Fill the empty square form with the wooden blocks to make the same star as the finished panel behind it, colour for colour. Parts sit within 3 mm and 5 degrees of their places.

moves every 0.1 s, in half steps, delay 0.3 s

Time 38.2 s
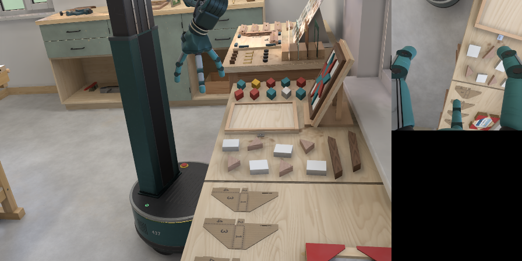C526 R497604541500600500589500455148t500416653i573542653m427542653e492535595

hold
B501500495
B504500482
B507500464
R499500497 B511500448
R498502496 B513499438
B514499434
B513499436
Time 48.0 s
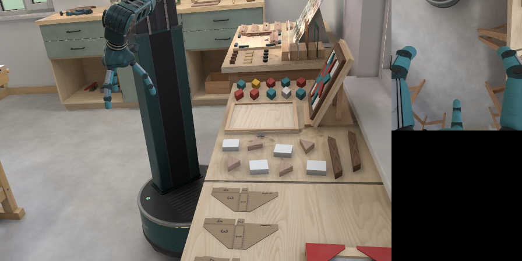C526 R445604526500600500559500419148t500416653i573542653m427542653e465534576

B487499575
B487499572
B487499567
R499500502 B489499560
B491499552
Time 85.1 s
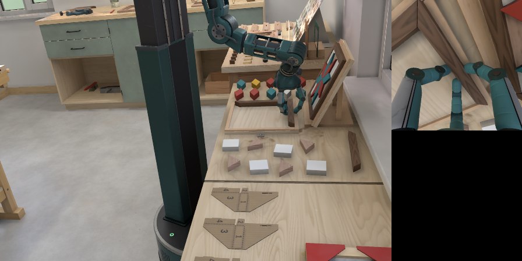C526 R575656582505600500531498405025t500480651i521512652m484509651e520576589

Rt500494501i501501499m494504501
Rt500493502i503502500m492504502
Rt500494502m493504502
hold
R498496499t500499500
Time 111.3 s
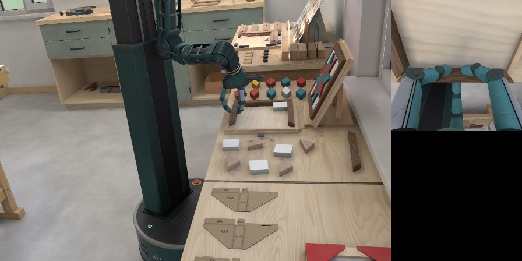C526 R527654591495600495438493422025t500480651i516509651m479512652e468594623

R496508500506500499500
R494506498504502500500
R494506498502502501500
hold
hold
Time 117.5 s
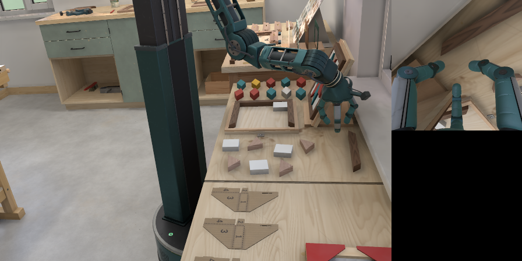C526 R607651533509599509403511480050t500467653i529517652m471517652e536585568

hold
hold
hold
hold
R496512502
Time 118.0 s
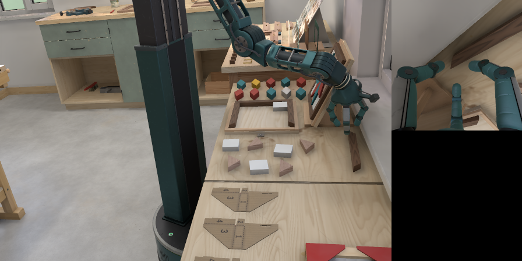C526 R612653533511599508402512483050t500467653i529517652m471517652e539584567

R495526504
R495532504
R498528499
R496516495
R491504492
R478500493
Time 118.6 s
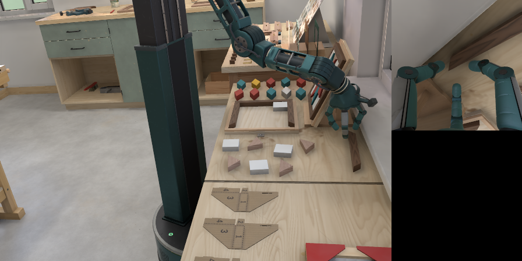C526 R611658533511599508402512482050t500467653i529517652m471517652e540583566

R468500498
R469500499
R477498499
R487490499
R496482500
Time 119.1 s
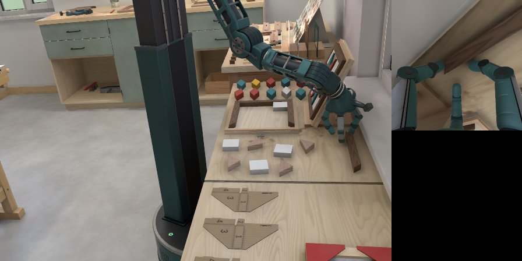C526 R606659532511599508402513482050t500467653i529517652m471517652e535586568

R500474500
R500470500
R503476492500502500500
R503482481501506503500
R506488457497516508500
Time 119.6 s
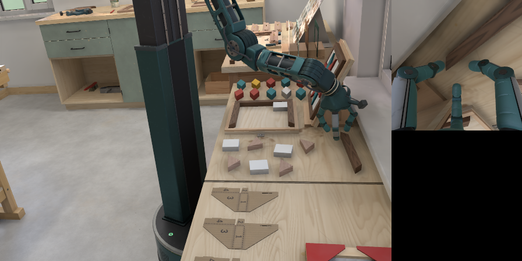C526 R603655532511599508402513482050t500467653i529517652m471517652e533587569

R510494435494524513500
R510496428494526513500
R509496430492526512500
R507500445495520508500
R504502464496512507500
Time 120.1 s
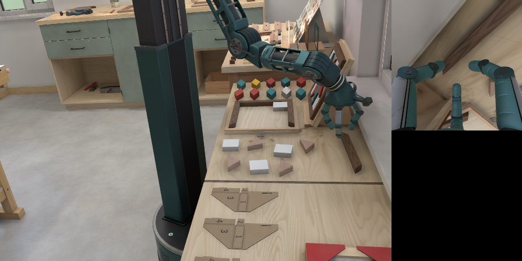C526 R605651521506600504400506496050t500467653i529517652m471517652e539582562

R501502484496506502500
hold
hold
R502500501500500500500
hold
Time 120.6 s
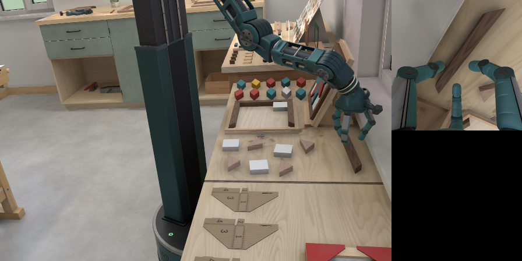C526 R606651510500600500400500509050t500467653i529517652m471517652e543577557

hold
R498508499500506500500t500503500i498499500m502499500
R497518501500510500500t500504499i497498499m503498499
R496528502500508500500t500507498i492495498m508496498
R498530499t500501500i499500500m501500500
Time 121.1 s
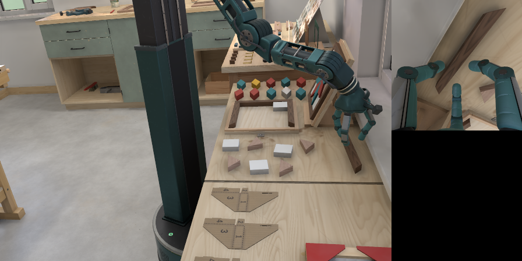C526 R606652510500600500400500509050t500467653i529517652m471517652e543577557

R501526498t500503499i497498499m503498499
R501518498t500498501i502501501m498501501
R499510502
Ri502501501
hold
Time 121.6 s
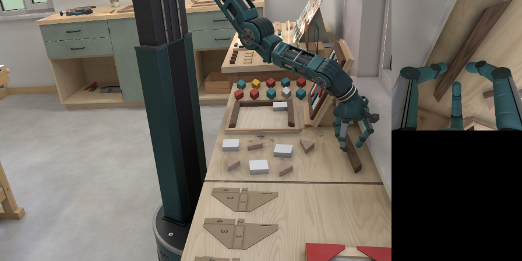C526 R605658510500600500401500514039t500472652i524514651m476514651e545575556

hold
Rt500503500i498499500m502499500
Rt500505500i496498500m503498500
Rt500505500
Rt500505500i496498500m503498500
Rt500504500i496498500m503498500
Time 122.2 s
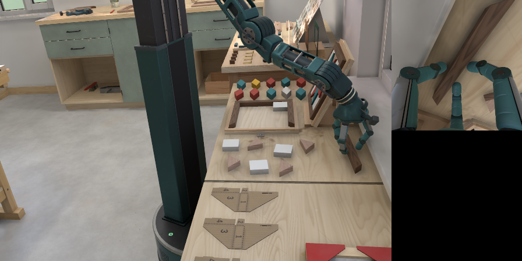C526 R605659510500600500401500514040t500472652i525514652m475514652e545575556

Ri496498500m503498500
Rt500501500i499500500m501499500
Rt500504498i496498498m504498498
Rt500508497i492495496m507496497
Rt500509496i491495495m508495496
Ri492495497
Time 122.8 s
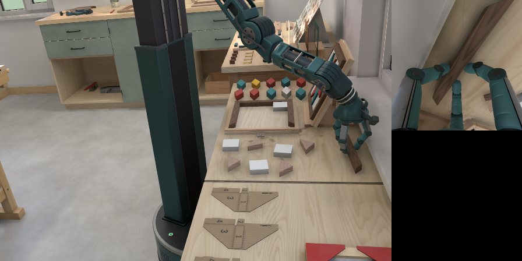C526 R605659510500600500401500514031t500476653i521512653m479512652e545575556

Ri494496498m506496498
Ri495497498m505497498
Ri496496498
hold
Ri496496498m504496498
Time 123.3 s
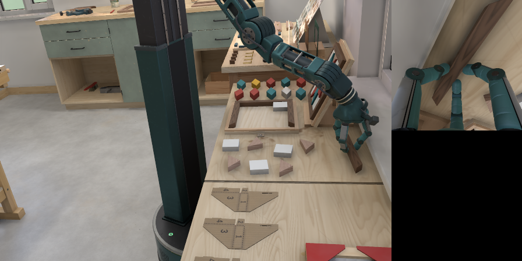C526 R605659510500600500401500514026t500477653i517510651m482510651e545575556

R500492500i496496498m504496498e500490500
R500478500i496496498m503496498e500478500
R500462500i496495498m503496498e500466500
R500452500i496495498m503495498e498462503
R500446500t500510496i497495498m503495498e497464505
R499454502i497495498m503495498e498464503
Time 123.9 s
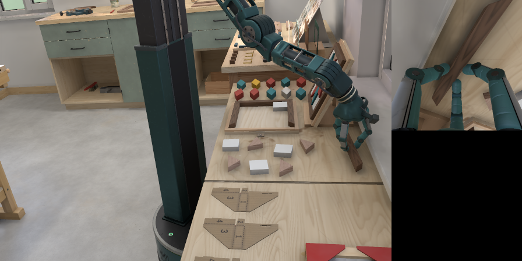C526 R605656510500600500401500514026t500477653i517510651m482510651e545571556

R499460502i497495498m502495498e500460500
R500460500i497494498m502495498e500458500
R500458500i497494498m502495499e500460500
R500460500i497494498m502495499e500460500
R500462500i497494498m502495499e500460500
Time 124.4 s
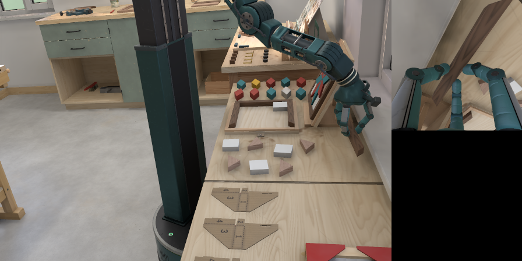C526 R605643510500600500401500514026t500477653i518510651m482510651e544560556

R500462500i498494498m502494498e501460498
R500470500i498494498m502494498e505456496
R500484500i498494498m502494498e506462494
R500494500i498494498m501494499
Ri498494498m501494499
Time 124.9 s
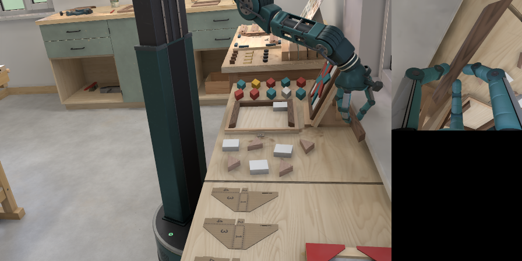C526 R605632510500600500401500514026t500477653i518510651m482510651e545549556

Ri498494498m501494499
Ri498494498m501494498
Ri498494498m501494498
R495496504500496500500i498494499m501494499
R486492510500492500500i498494499m501494499
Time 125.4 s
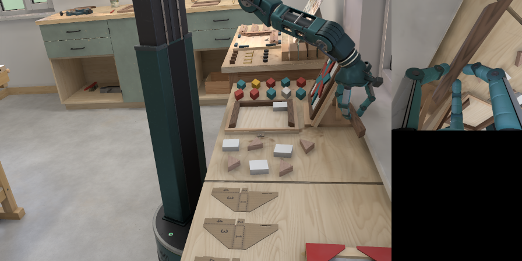C526 R605631510500600500401500514026t500477652i518510651m482510651e545547556

R469494523500480500500i498494498m501494499
R450498537500466500500i498494498m501494499
R433504549501454498500i498494498m501494499
R421510561503446499500i498494498m501494498
R416516565503442499500i498494498m501494498
